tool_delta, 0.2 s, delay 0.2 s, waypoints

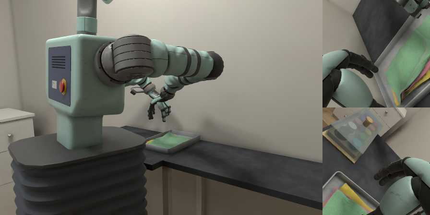R -24 291 1311, 0 100 1, -73 -1 68, 69, tips 12 -2 105, 18 80 105, 4 80 105. L -11 296 1455, 12 98 14, -82 2 57, 69, tips 12 2 104, 17 -80 105, 3 -80 105. Base. Camera 429, 0 18 98, 100 2 0

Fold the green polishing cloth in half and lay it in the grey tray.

R509451470501501500501t500499500i500501500m500501500 L517532466499507493501t500501500i500500500m500499500
